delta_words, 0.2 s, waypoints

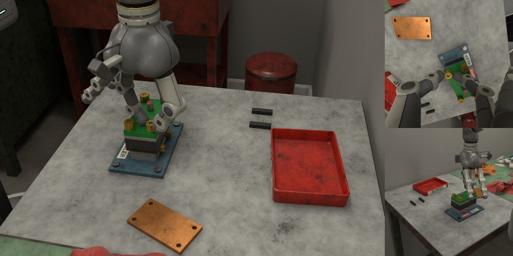R -82 406 568, 0 100 0, -79 0 62, 17, tips 0 -22 176, 30 124 158, 0 18 178, -30 124 158. Base. Camera 512, -2 60 80, 100 3 0

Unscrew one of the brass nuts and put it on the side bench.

R right 0 cw 10 close 17t500509497i500496504m500486495r500494505 B501500500
